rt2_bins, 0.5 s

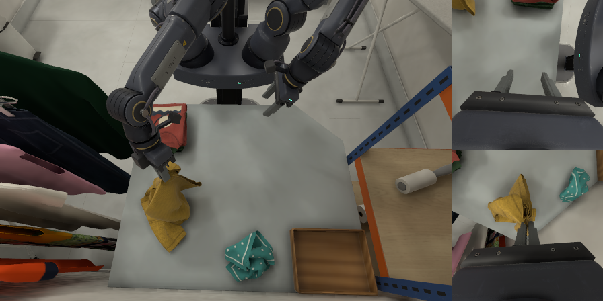R 630 -157 221, 34 12 -93, 55 78 30, 4. L 378 136 210, -1 -42 -91, -100 0 1, 59. Base. Camera 829 28 817, -42 -3 -91, -3 100 -2

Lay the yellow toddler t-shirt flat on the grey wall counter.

0 132 132 130 133 121 130 255 129 129 129 124 127 130 118 128 128 128
